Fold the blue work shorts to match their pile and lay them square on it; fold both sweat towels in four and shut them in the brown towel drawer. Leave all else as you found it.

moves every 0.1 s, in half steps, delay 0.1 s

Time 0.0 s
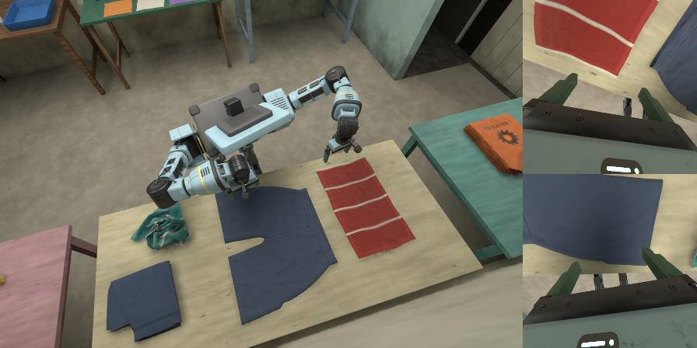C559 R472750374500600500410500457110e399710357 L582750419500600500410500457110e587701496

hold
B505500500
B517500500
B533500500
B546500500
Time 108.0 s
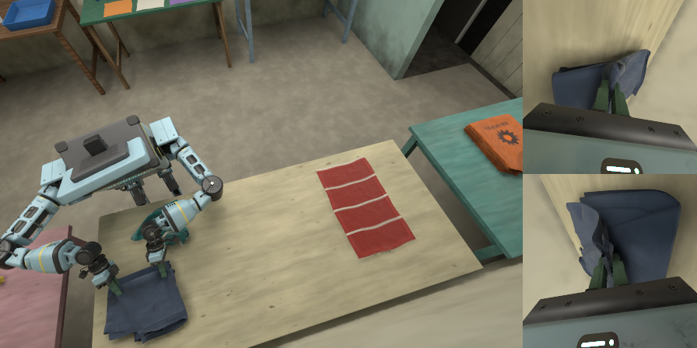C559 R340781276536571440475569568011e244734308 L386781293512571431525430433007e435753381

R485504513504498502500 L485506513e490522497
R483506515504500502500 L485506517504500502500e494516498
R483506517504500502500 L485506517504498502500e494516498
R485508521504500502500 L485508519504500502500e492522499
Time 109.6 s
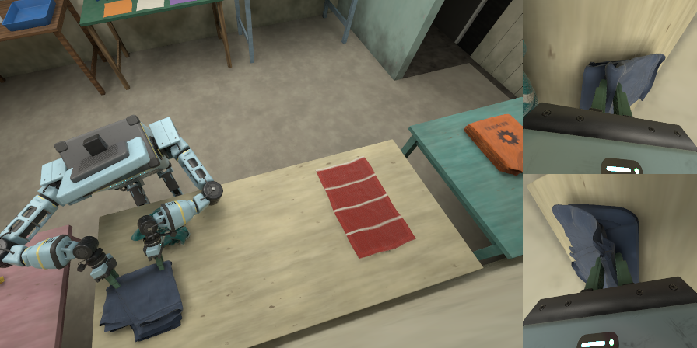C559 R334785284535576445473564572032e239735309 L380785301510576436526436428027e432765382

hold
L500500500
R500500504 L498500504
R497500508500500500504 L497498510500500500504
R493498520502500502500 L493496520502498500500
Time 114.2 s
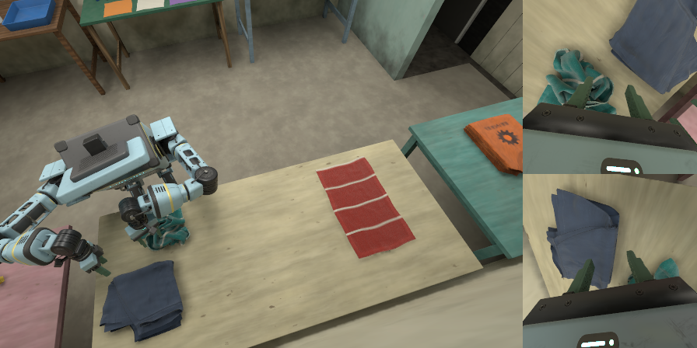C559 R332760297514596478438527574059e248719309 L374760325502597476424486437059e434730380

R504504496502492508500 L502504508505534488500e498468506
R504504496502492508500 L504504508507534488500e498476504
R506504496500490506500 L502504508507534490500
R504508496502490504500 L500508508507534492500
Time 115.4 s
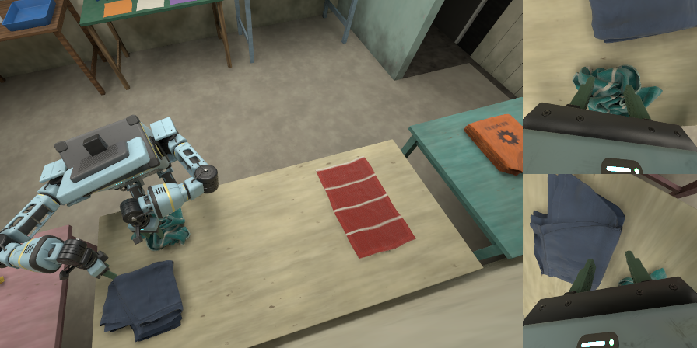C559 R334764294509599486422515561052e254721308 L375764330503599484400504508054e435729381

R506508496502488502500 L500508508506536498497
R506508496502490502500 L500508508504536496500e504498504
R504510496504490502496 L502508508504536496500e504500504
R504510496504490502500 L502508508506536496500
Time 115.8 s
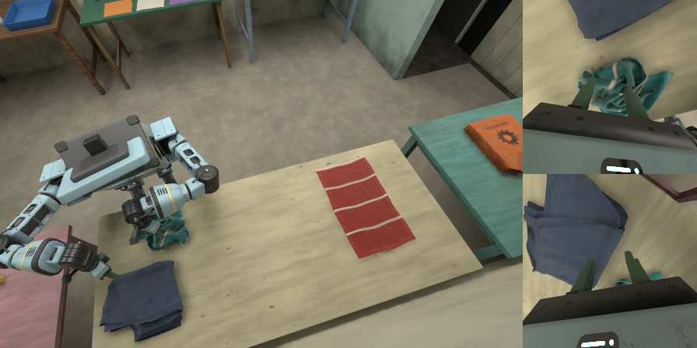C559 R336766293508599490416512554048e256722307 L376765332501599487408506538051e436730381

R506510496504490502500e510496499 L500510508506536496496
R506508496504490504500e510498499 L500510506506536496500e500492504
R504508494504490504497e510504497 L500510508506536496500e504482506
R504510494504488502500 L502510508504536498500e504490506
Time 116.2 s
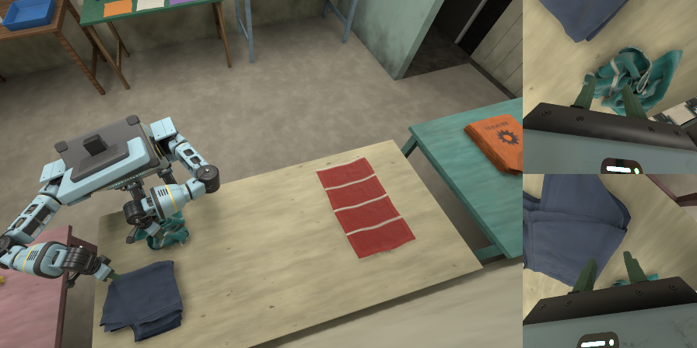C559 R337768292507600494412509547045e258723307 L376768333501600491422507562047e436729382

R504510496502488502500 L502510508506536498497e502500502
R506510496502490502500 L502510508506534496500
R506510496504490502497 L500508506504534496500
R504510496504492502500 L500508506504530498500
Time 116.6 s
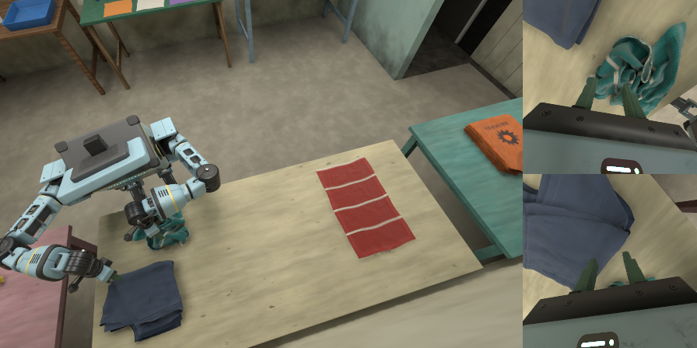C559 R338770291506600496409507541042e259724306 L376770335502600494439506579044e436729382

R502508498502494502500 L500506506504524498500
R502504498500496502500 L502506504502516498500
R502502498500496500500 L500504502502510498500
hold
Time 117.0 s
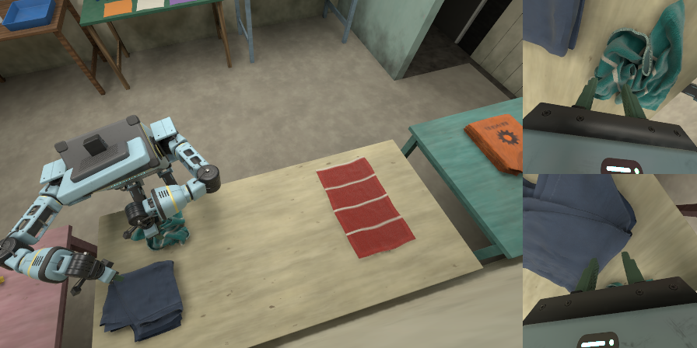C559 R338771290505600498407505536042e261725306 L376771336503600496453505588044e436731382

L500500500
hold
hold
B497502499
B489507497
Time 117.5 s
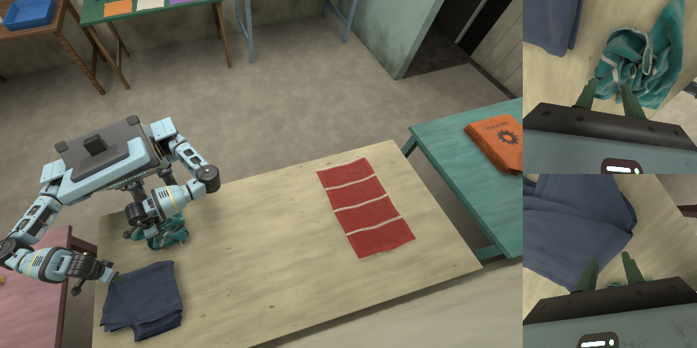C559 R338771291505600498407506536042e261725306 L376771336503600496453505588044e436730382

B477514495
B465522492
L500496506498500500500 B456528489
L500498504 B451531488
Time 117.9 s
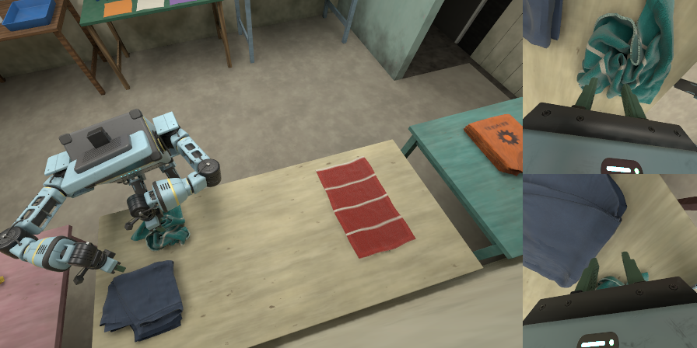C559 R337771303505600498408505538042e260725317 L376771348503600496455505589044e436730390

B449532488
B450532488
B454529488
B461525490
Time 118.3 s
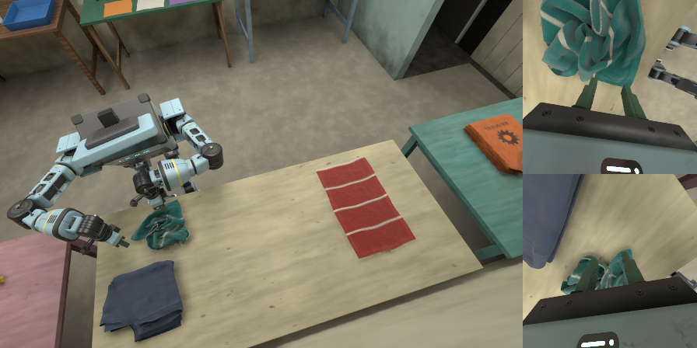C559 R335771331505600498409506542042e258725351 L375771375502600495459505591044e438730416

B470519493
B482511496
hold
hold
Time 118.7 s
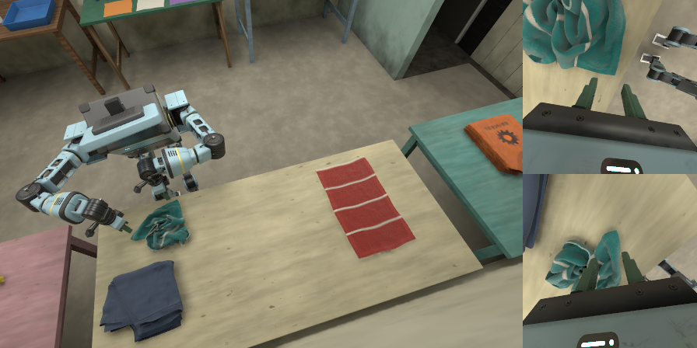C559 R334771342505600497410506543042e258725362 L375771385502600495460506592044e439730425

hold
hold
hold
hold
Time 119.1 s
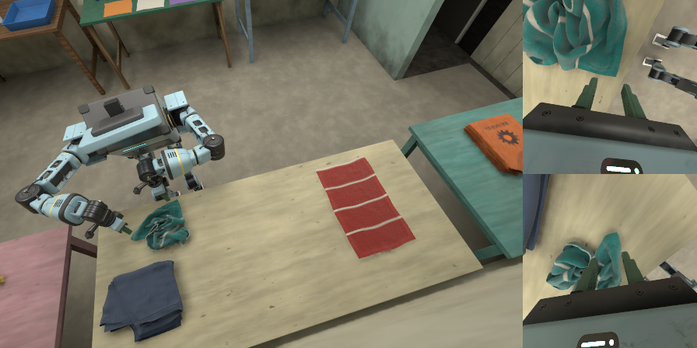C559 R334771341505600498410506543042e258725362 L375771383502600495460505591044e439731425

hold
R500506500 L500506500
R500512500 L500512500
R498524500 L500524500
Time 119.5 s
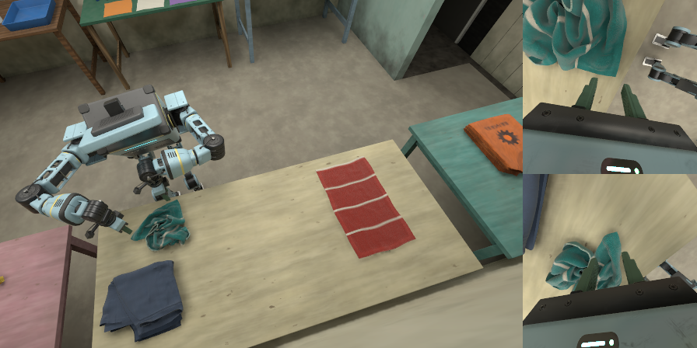C559 R334772341505600498410506543042e258726362 L375772384502600495460505592044e439731425

R498536500500498500500 L500538500
R496550500 L498552502500502500500
R496560502500496500500 L498560502
R496564502 L498564500
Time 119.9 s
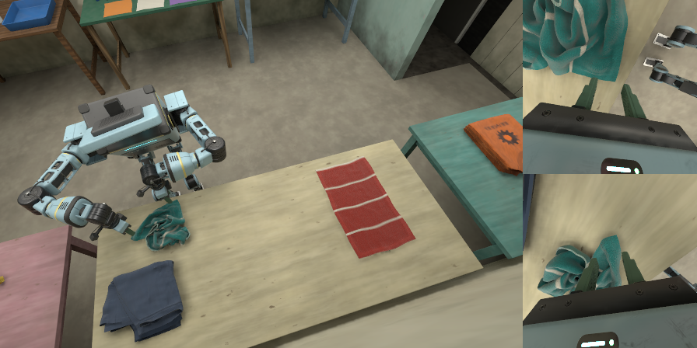C559 R333783341505600498409505541042e257731361 L375783384502600495461505592044e439737425

R498562502500498500500 L498564500
R498554502500498500500 L498556502500502500500
R498542500500498500500 L500544502e502518502
R498528500 L500528500
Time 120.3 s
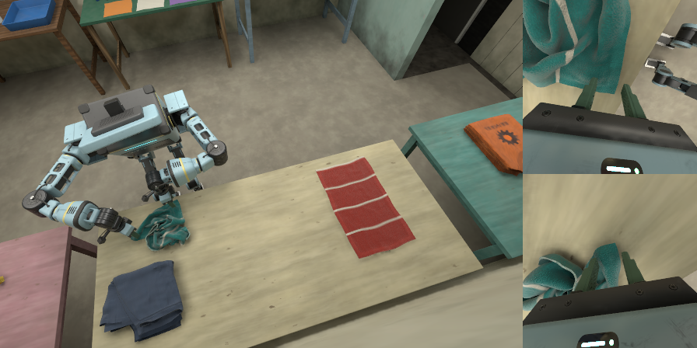C559 R333793341505600498409505540042e256735361 L375794384502600495462505592044e440743425

R498518500 L500516500
hold
L500502500
hold
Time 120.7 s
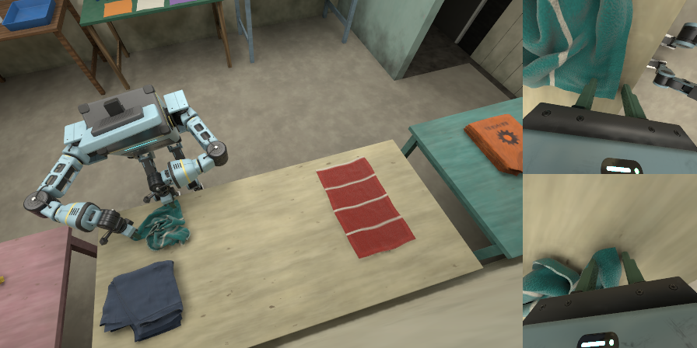C559 R333796341505600498408505540042e256737361 L375797384502600495461505592044e440745425

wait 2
R500502500 L500502500
R500506500 L500504500
R500508500 L500506500
R500506500 L500504500
R500506500 L500504500
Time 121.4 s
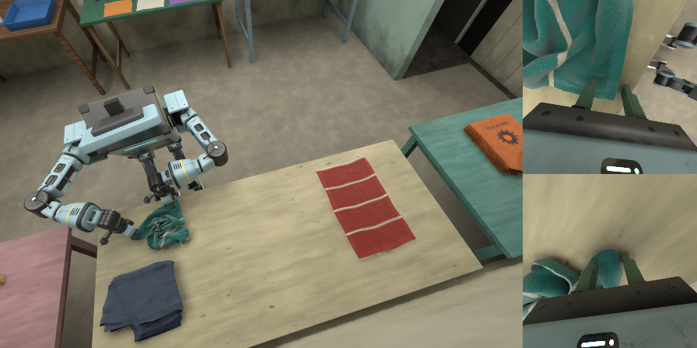C559 R333797341505600498408505540042e256738361 L375798384502600495462505592044e440745425

R500506500 L500506500
R500506500 L500506500
L500506500
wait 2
R502506500500498502495 L500506500500500500494
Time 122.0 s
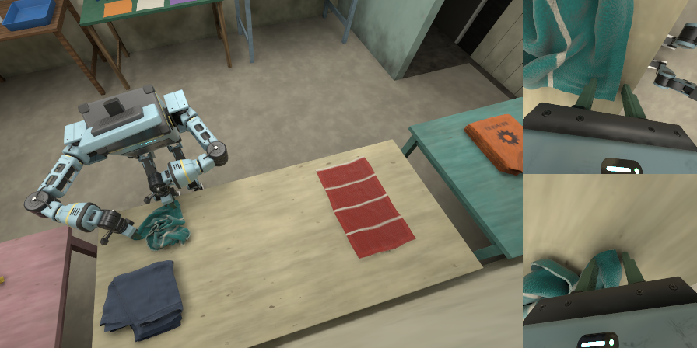C559 R333798341505600498409506540042e256738361 L375798384502600495461506592044e440745425

L502506498
R502506498502498502493 L502506496502500502494
R504506498 L504506494
R504506498500500500497 L504506496500500500493
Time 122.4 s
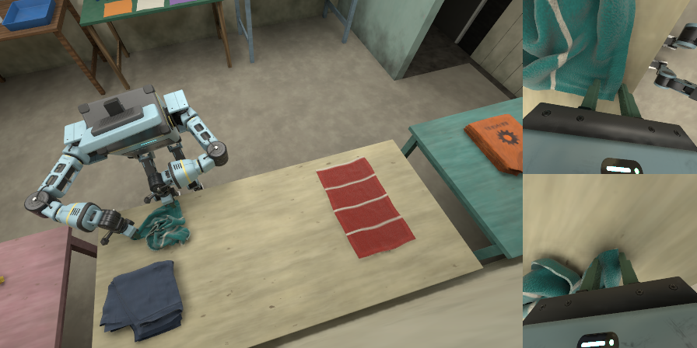C559 R333798341505600498408506539030e257738361 L375798384502600495461505592032e440745425

R506508498500500500500 L504506494
R504506498500500500494 L502506496500500500497
R506506498 L502506496
R504506498500500500497 L502506496500500498495
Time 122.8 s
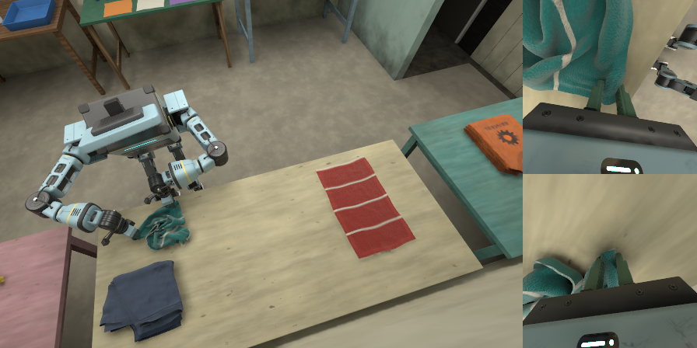C559 R334798341506600497408506539021e257738360 L375798383502600494461506592022e440745425

R504508498 L504506494
R504506498500500498494 L504506494498500500495
R504506498 L504506494498500500500
R504508498500500498497 L502506496498500498497
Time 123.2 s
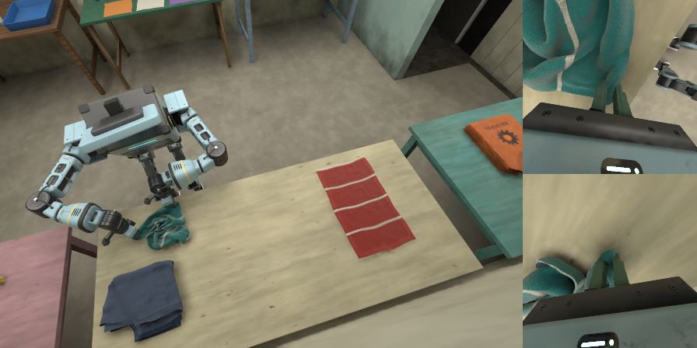C559 R335797340507600497408508539012e258738360 L376798382503600493461508592012e440745425

R506506498 L504506494
R504506498500500498497 L502506496498500500497
R504506498498500498500 L502504496498500500500
R502506498498500498500 L502506498498500498500
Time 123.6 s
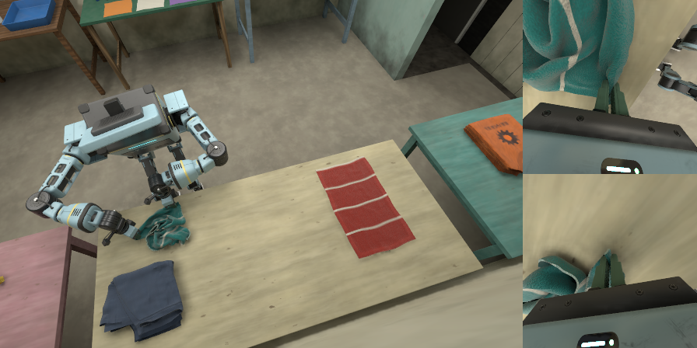C559 R336797340509600497409509539006e257739360 L376798381503600491461509592006e440745425

R500506498500500496500 L502506498496500498500
hold
R500506500500500500490 L502504498500500500490
hold
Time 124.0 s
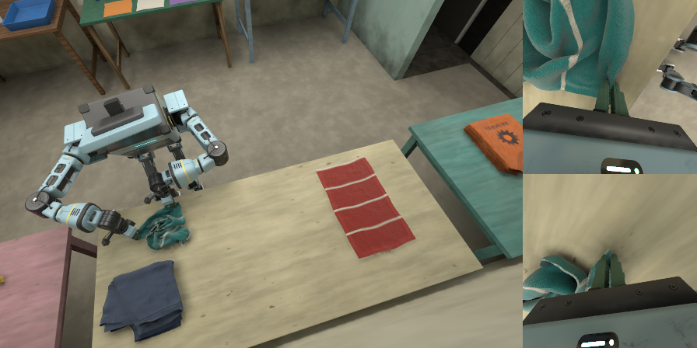C559 R336797340511599496409512539006e256739361 L376798381504599489461512592006e440745425

R500506500 L502506498
hold
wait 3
R500502500500500500500 L500500498500500498500
R498496500500502498500 L502494498
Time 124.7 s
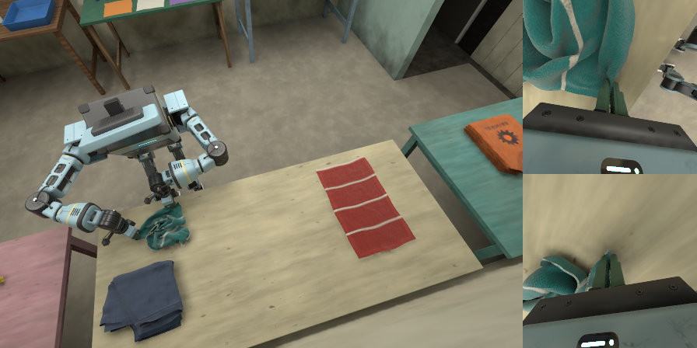C559 R336797340511599495409512539005e256739361 L376798381505599489462512592004e440745425

R496484500500506498500 L502484496498500500500
R496470502498510498500 L504470496498498500500
R494458504498514496500 L504456496496498498500
R492448504498518496500 L506448494496498496500
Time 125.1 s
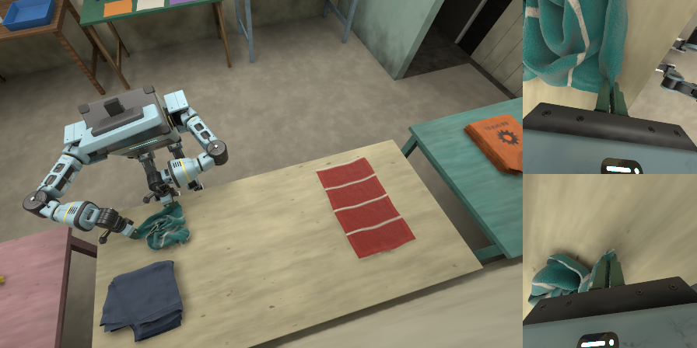C559 R335792341512599494412514545004e254737361 L377792380505599487461514591004e440742425

R492438504498520496500 L506438494496498496500
R494432506496522494500 L508432494496496498500
R493430508496526494500 L509428491494496496500
R493430508494530494500e487462509 L511428491492494495500e498452504
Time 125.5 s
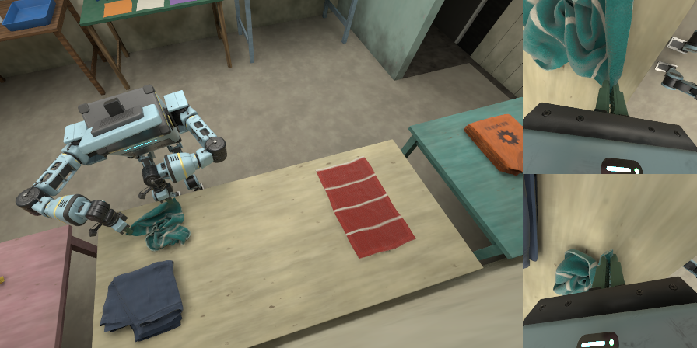C559 R334777342515598489421518559004e251731363 L378777378508598484459518589004e440734425

R493430510494532492500e487460511 L514428493492494495500e500452508
R491428513494532492500 L518428493490496497500e503454512
R491428511494532494500 L518428493490496497500e505440520
R493426510492532495500 L515428491492494495500e499436518
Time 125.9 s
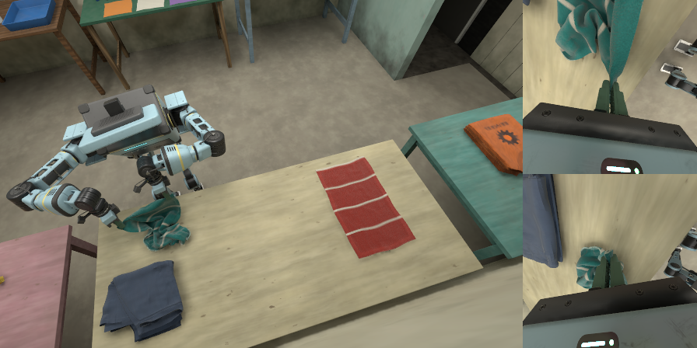C559 R332762344516597480438526574004e248722365 L382761377512597477457526586004e440722428

R493428508494530494500 L513430491492494495500e493450512
R494428506494528492500 L511428489490496495500e493460510
R494430504492522495500 L509428489490502497500e493464510
R496428504490514497500 L507428488492506497500e493464510
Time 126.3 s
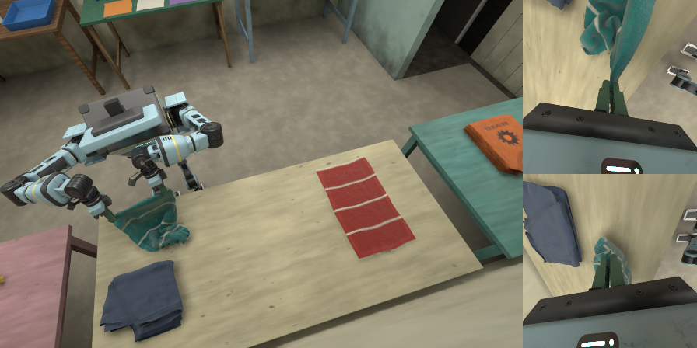C559 R330748346516595473454531583004e248716367 L384748375515595472455532584004e439715430

R496428502492510497500 L507428486492508495500
R496430502492508497500 L507430486492508495500
R496436500492508497500 L507436488492508497500
R498442500492508497500 L505442490492508497500
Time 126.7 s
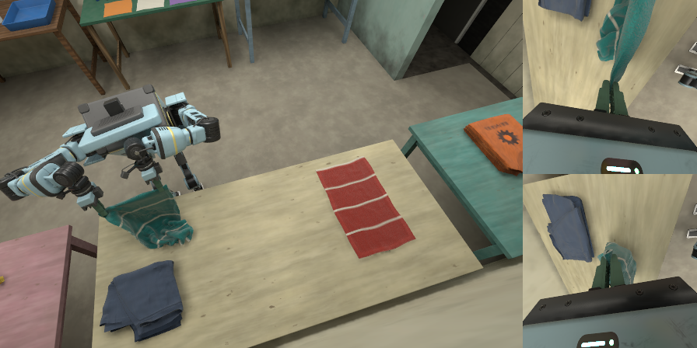C559 R329733347516593466461538584004e249709369 L386732372516593466461538584004e437707432

R498452500494506496500 L505454490494506496500
R498464498496504496500 L503464492496504496500
R498476498498504498500 L502478494496502498500
R500486498 L502486496
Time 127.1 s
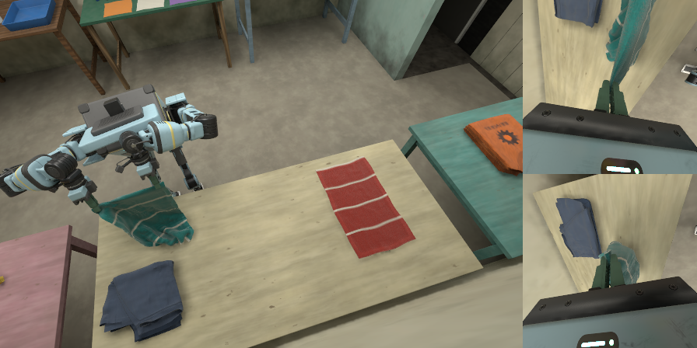C559 R329723347516591462465542584004e250704371 L386723370516591462466542584004e435703432

R500492500498502500500
hold
hold
hold
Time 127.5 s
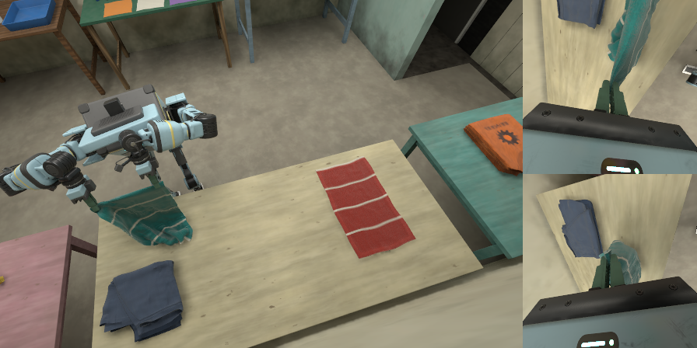C559 R329722347516591461466542584004e251703371 L387722370516591461466542584004e434703433

R500498500 L500498500
R500490500e502500496 L500488502e498498496
R500478500498500498500e506496494 L500476502498502498500e498496492
R498468500e506486494 L500468500e495490490
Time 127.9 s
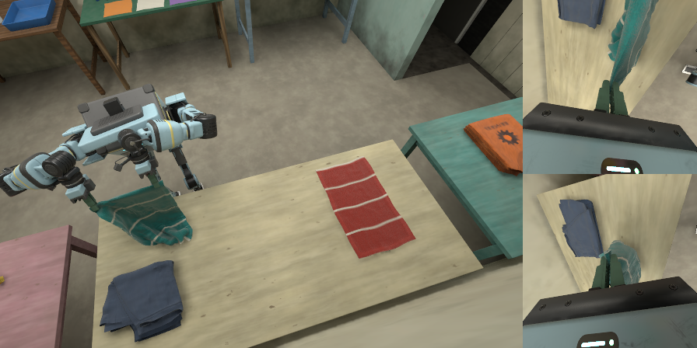C559 R329719347516590460466543584004e252703371 L387719370516590460466543584004e434702432

R498458502e508478496 L500460500e493482490
R500450500e510470497 L500450502e490474493
R500446500e512466499 L500446502e488470495
R500452500e508466501 L500452500e490468497
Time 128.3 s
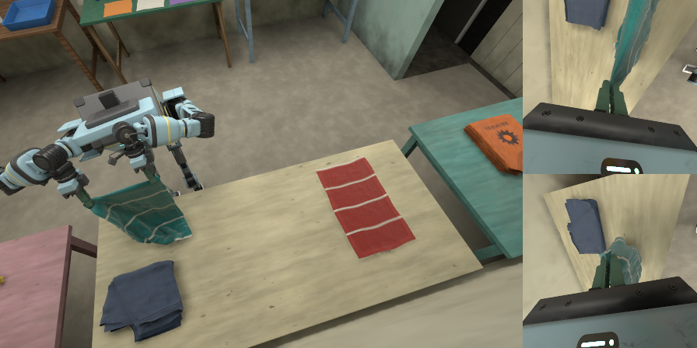C559 R329710347516590460466543584004e253699370 L386710370516590460467543584004e433699430

R500456500e504466502 L500456500e494468498
R500458500e502464502 L500458500e494466500
R500456502e502462504 L500456500e494464502
R498458502e500464504 L500460502e494466502
